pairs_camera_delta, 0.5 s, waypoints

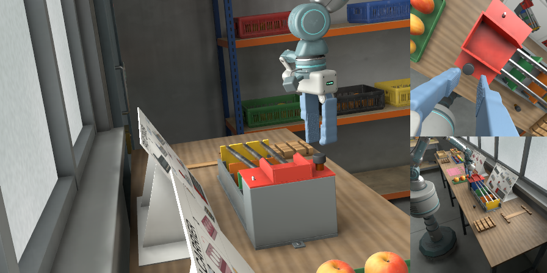R 240 1 1093, 10 96 25, -43 -18 89, 37. Base. Camera 1343, -11 -96 -24

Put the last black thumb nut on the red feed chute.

position x=+13 y=+2 z=+78 rotation rx=-4.1 ry=-39.0 rz=-10.1 | base forward=+0 left=+0 turn_left=+0.0
